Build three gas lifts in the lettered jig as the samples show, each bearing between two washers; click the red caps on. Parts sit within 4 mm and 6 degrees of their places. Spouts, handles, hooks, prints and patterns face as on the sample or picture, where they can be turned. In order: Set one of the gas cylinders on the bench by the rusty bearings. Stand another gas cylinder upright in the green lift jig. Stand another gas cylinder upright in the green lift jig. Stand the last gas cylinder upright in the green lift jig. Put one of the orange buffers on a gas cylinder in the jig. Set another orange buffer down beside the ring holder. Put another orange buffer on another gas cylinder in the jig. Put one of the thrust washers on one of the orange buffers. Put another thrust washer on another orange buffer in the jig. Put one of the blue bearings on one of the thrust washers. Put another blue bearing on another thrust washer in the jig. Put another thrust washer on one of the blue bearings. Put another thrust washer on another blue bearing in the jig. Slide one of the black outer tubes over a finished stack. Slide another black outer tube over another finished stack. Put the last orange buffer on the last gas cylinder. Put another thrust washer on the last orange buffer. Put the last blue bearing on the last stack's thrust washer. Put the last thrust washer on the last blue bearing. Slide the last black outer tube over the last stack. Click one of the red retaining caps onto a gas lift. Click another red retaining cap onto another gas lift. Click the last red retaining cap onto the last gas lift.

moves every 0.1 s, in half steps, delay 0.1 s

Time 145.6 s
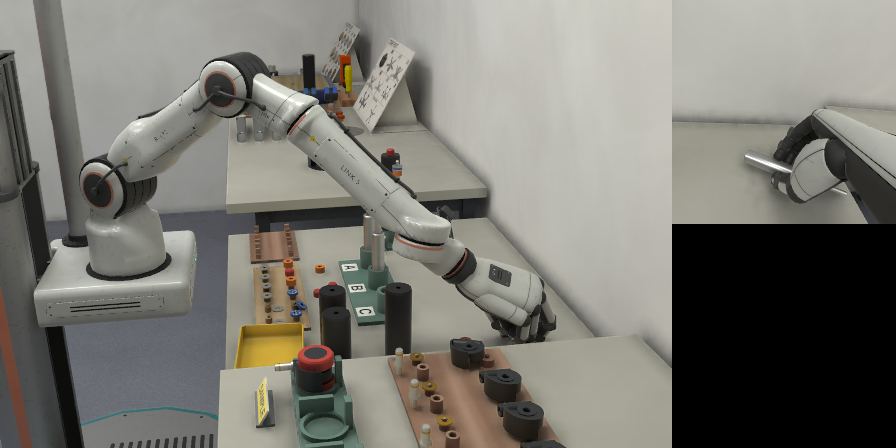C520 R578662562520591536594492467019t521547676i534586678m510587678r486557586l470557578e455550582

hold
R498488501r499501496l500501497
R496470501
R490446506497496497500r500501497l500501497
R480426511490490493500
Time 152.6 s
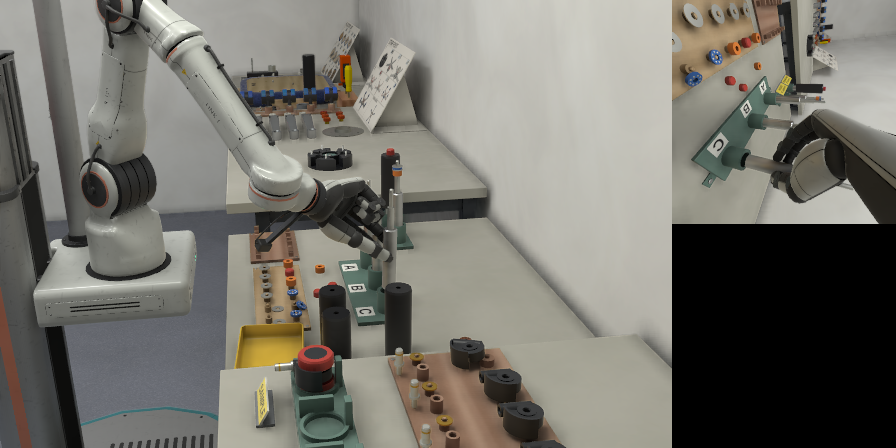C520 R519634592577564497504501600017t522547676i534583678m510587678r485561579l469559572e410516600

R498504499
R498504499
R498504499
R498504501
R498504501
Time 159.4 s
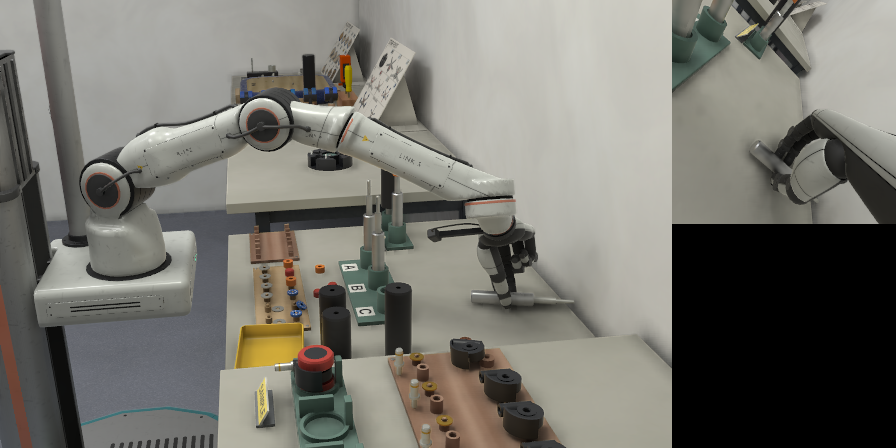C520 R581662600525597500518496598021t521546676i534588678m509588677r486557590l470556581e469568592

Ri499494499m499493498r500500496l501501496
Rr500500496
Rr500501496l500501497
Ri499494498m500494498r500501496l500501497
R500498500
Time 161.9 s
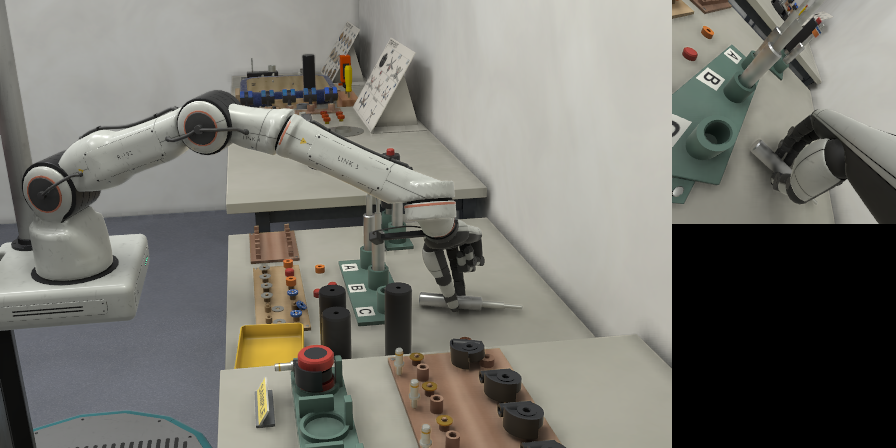C520 R554661596525597499518496598021t521546676i534588678m509587678r486561579l469559572e442568588

hold
hold
R498496499500506500500
R498496499500514500500
R498496499500524500500
R498496499500532500500t500514496m500493497
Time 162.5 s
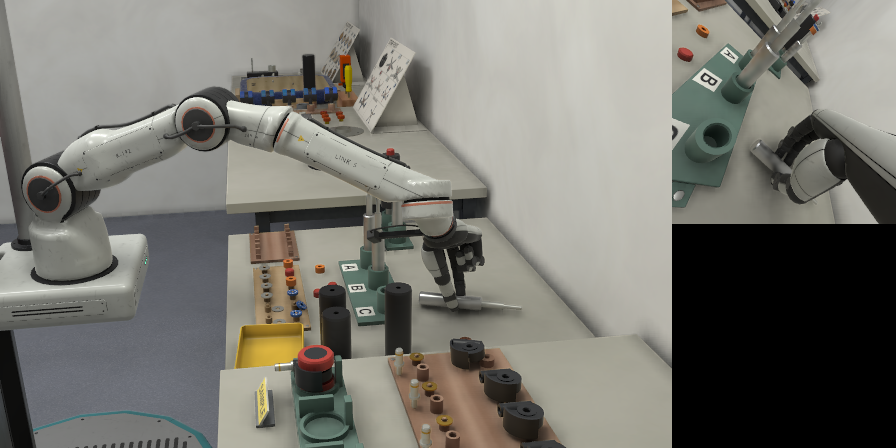C520 R554661596524597498526496597021t521546676i534588678m509587678r486561579l469559572e440563589

R497494497499536498500
R497494497499536498500
R499494498498536499500
R499496498498538499500
R499496498499538498500
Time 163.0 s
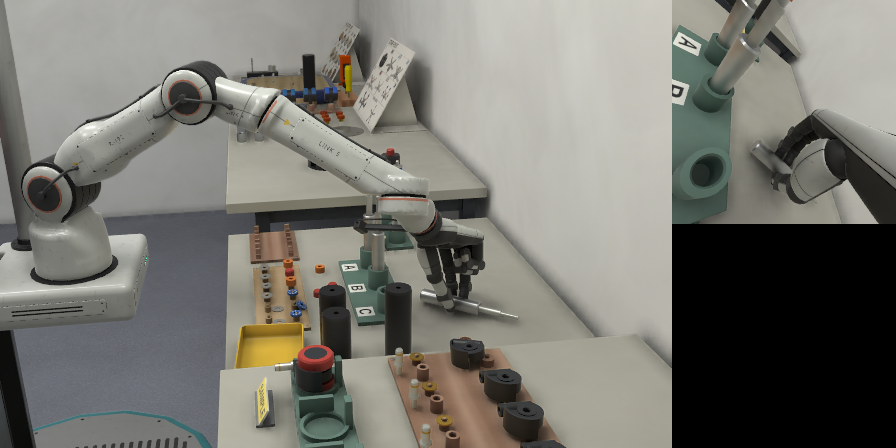C520 R554661595522597489556496582021t521546676i534588678m509587678r486561579l469559572e435552593

R499494498499536498500
R499494498498536499500
R499496498498532499500
R499500498500524500500
R498504499500514500500
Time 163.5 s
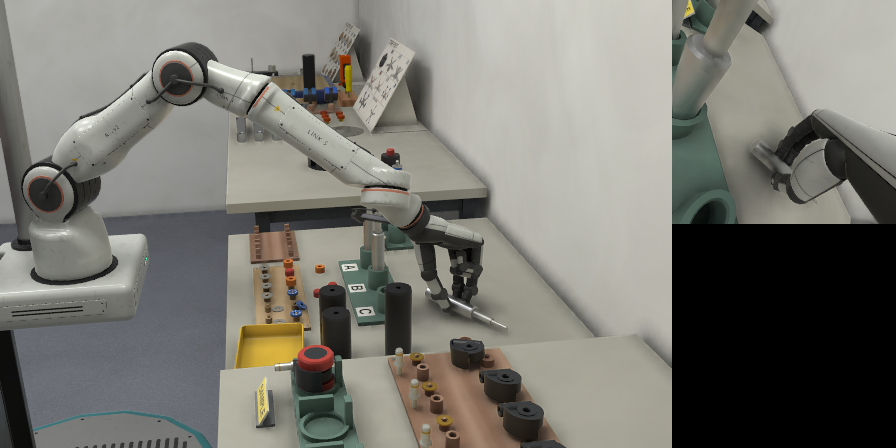C520 R554661593518597483580496560021t521546676i534588678m509587678r486561579l469559572e431547597

R500500500499506498500
hold
hold
hold
R498498499t500507498i500496499m500497499
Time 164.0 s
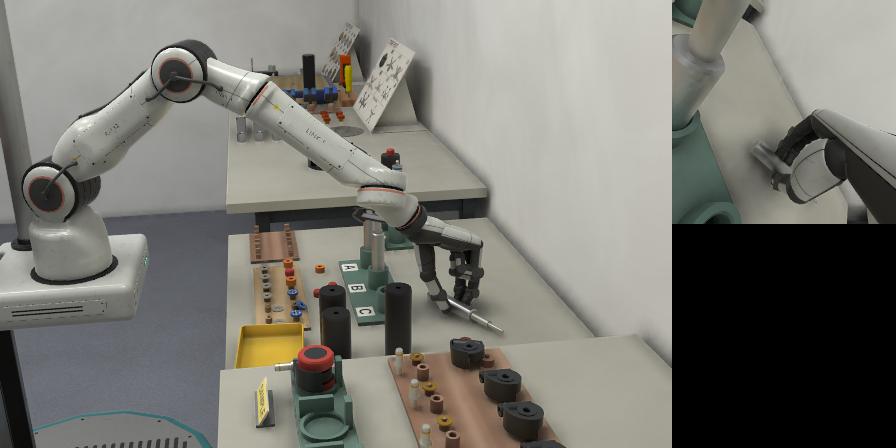C520 R554662593518597482582496556021t521546676i534588678m509587678r486561579l469559572e431546597

Rt500500499i500499500m500499500
Rt500499500i500501500m500501500
Rt500499500i500502500m500502500
Rt500499500i500503500m500503500
Rt500498500i500503500m500503500
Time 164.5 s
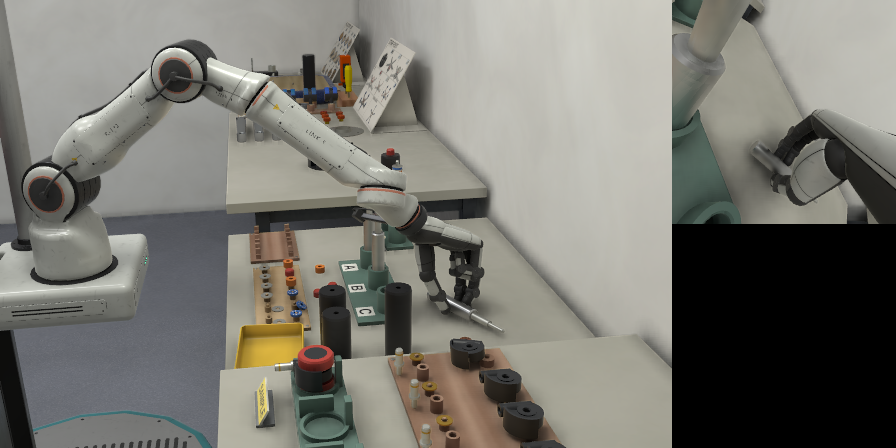C520 R554662593518597482582496556026t521543676i534590678m509589678r486561579l469559572e431546597

Rt500492500i500508500m500508500r500500504l501498505
Rr500498505l500498505
Rt501495500i500505500r500497510l501497508
Rl500499505
Rr500500505l500500504
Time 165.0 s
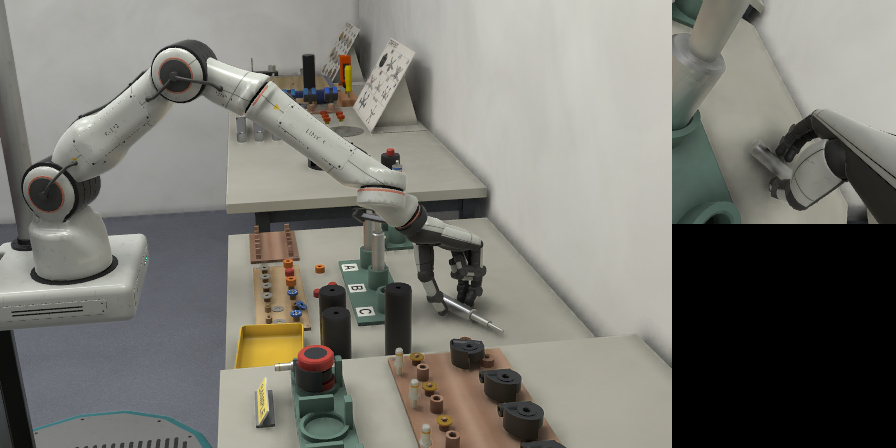C520 R554662593518597482582496556041t521536676i534598678m509597678r486558589l469556580e431546597

Rr500500503l501500502
Rr500500503l501500502
Rl501500502
Rr500499502l500500502
Rl500499502
Rr500500501
R498496499501500502500
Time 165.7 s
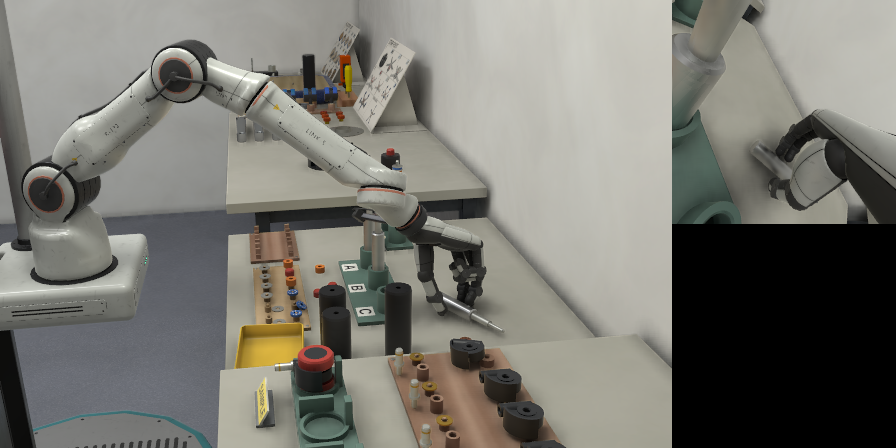C520 R554662593518597482582496556041t521535676i534598678m509597678r486557593l469556584e431546597

R501490498507500506500
R504488493514500508500l501500500
R508492488521500514500
R508496486528498518500
R509498484532498519500
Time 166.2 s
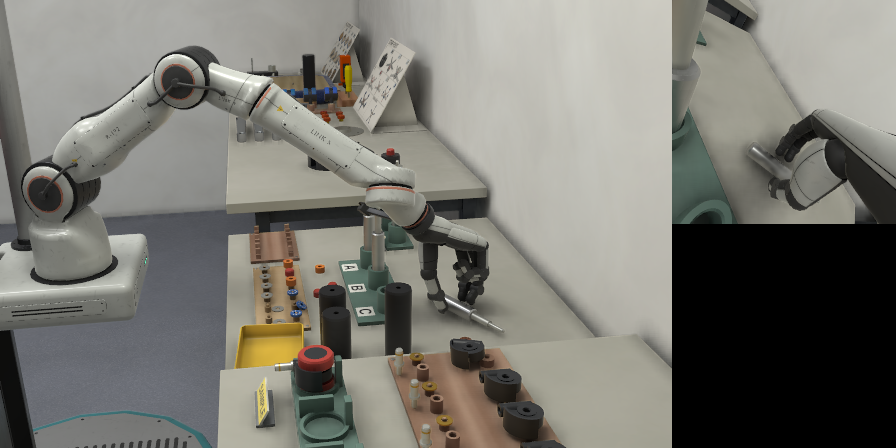C520 R555660592509599493583496556041t521535676i534598678m509597678r486557594l470555584e435553592

R508498486532498519500
R508498486530500519500
R506498487525500515500
R502500492518500511500
R501500496510500507500
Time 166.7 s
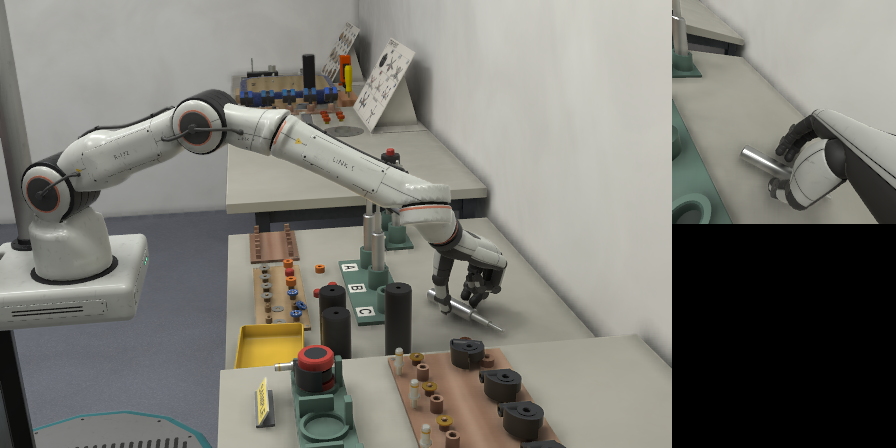C520 R556660590493598519582495556041t521535676i534598678m509597678r486557594l470555584e443571584

hold
hold
hold
hold
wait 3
R499502502
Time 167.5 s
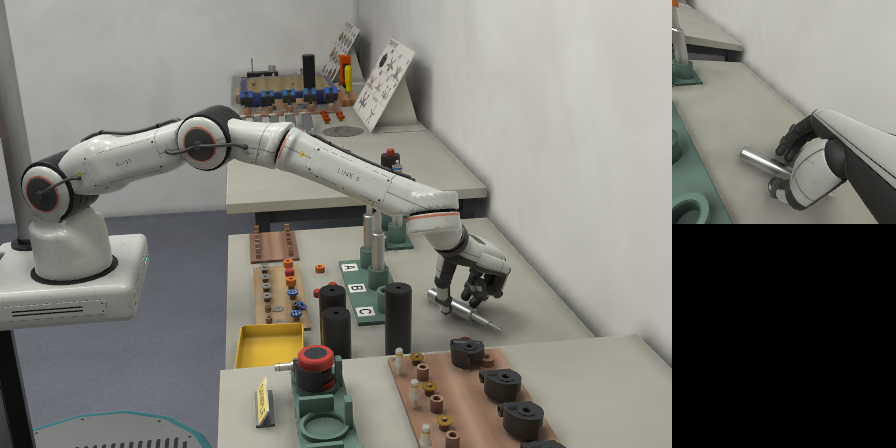C520 R557660590490597522583495556041t521535676i534598678m509597678r486557594l470555584e443574583

R499506502500498500500
R498508499
R498508499
R500504500501500498500
hold
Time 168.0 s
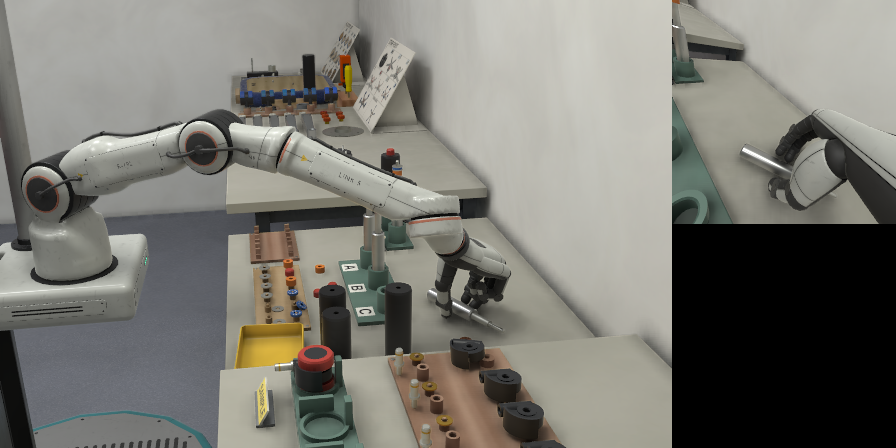C520 R557662590491597522582495557041t522535676i534598678m509597678r486557594l470555584e444576583

Rm500501500
Rt499500500
Rt499502500i500496500m500497500
Rt499508500i500491500m500491500
Rt499511500i500487500m500488500
Rt500511500i500487500m500488500
Rt500510500i500493499m500489500
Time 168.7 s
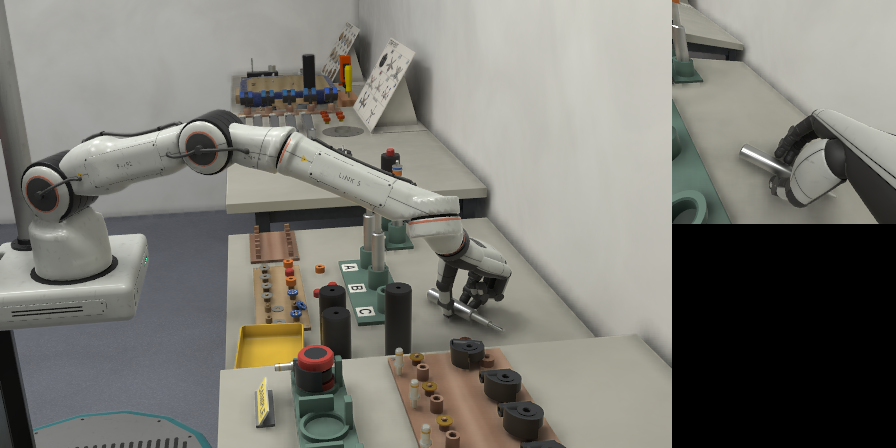C520 R557662590491597522582495557024t521543677i534588679m509588678r486557594l470555584e444576583

Rt501503499i499497499m499499499
Rt501514495i498494497m499496497r500500497l500500497
Rt503523492i498490497m499492495r500500496l501500496
Rt503525491i498489496m499490495r500500496
Rt503525492i498487496m499488495r500500496l501501496
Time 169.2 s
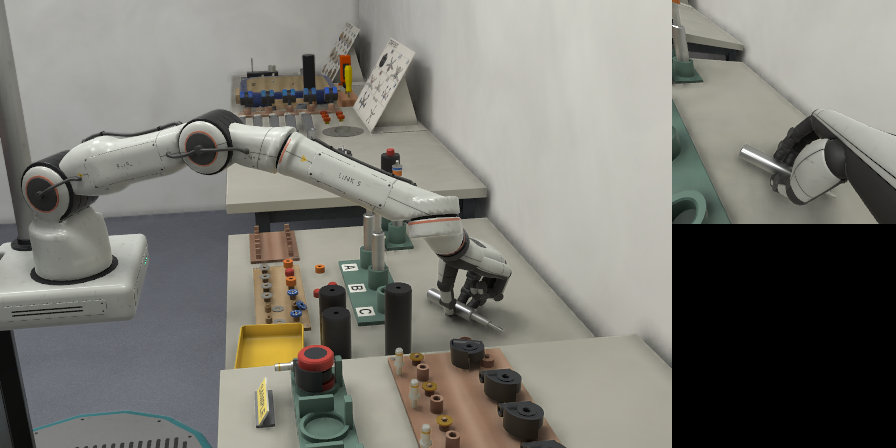C520 R557662590491597522582494557021t521544676i534586678m509586678r486557590l470556581e444576583

Rr500500496
Ri498486496r500500496l501501497
Rr499501496l500501497
R496498499
R496482499r499501496l500501497
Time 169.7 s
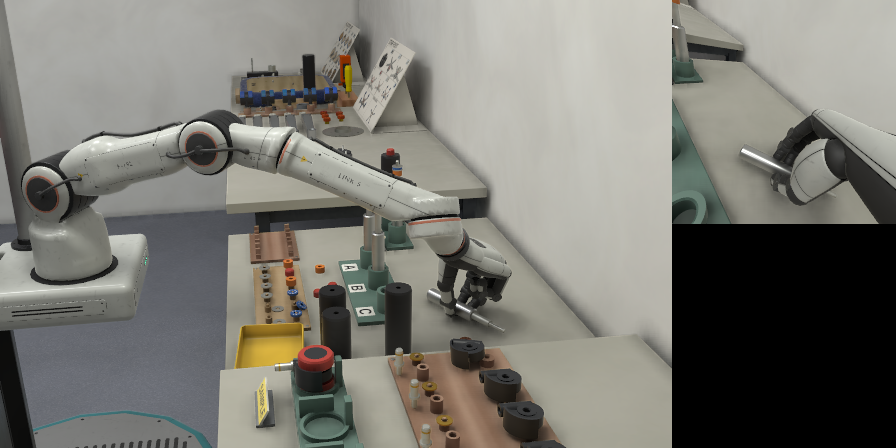C520 R557662590491597523582494557020t521544676i534585679m508586677r486557585l470557576e444576583

R494462498498498499500
R488438499493496490500r500501497l500501497
R478430498486494482500
R469436498482492476500r500502498l500501498
R468458497480488474500
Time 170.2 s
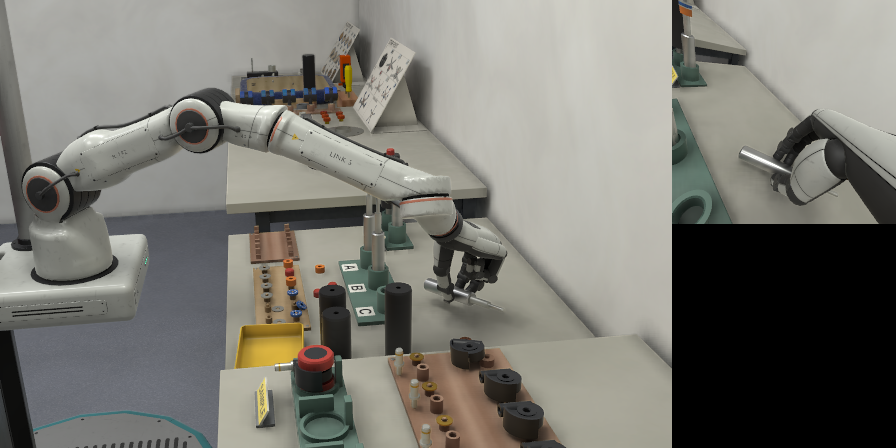C520 R554650589499599515579491560020t521544676i534585679m508586677r486558581l469559573e436557586

R466468497478488473500
R466468495478488473500r499502499
R466468497478488473500
R466470495478488473500
R468470495478488473500
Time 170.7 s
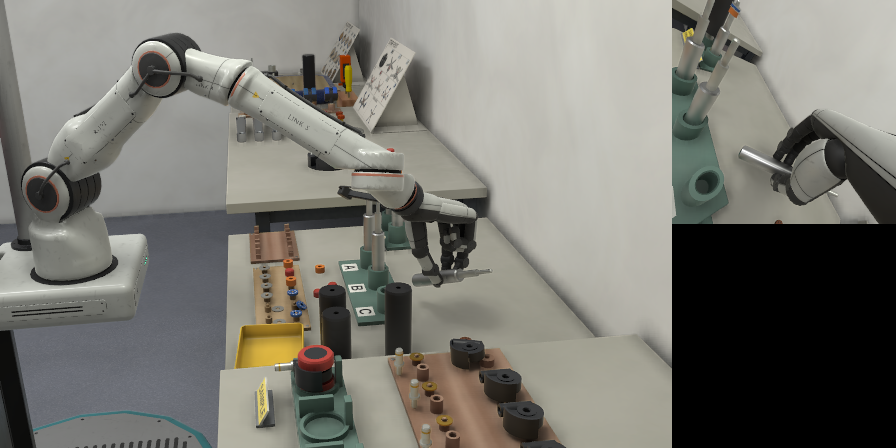C520 R547642586525597496569485570020t521544676i534585679m508586677r485561579l469559572e421538590

R468470495478488473500
R468474497478488473500
R466474497478488473500
R465476499478488473500
R466478503479488471500
